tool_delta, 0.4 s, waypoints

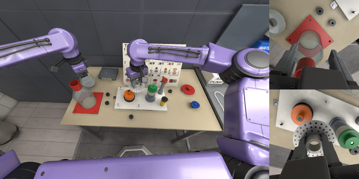R 12 424 345, 0 100 1, 88 0 47, 34. L -260 395 354, 0 100 0, 56 -1 -83, 68. Base. Head -3 54. Camera 1386, 0 81 59, 100 0 0

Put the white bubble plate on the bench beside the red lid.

R411622481500499500492 L636567559500501468500 B500500500
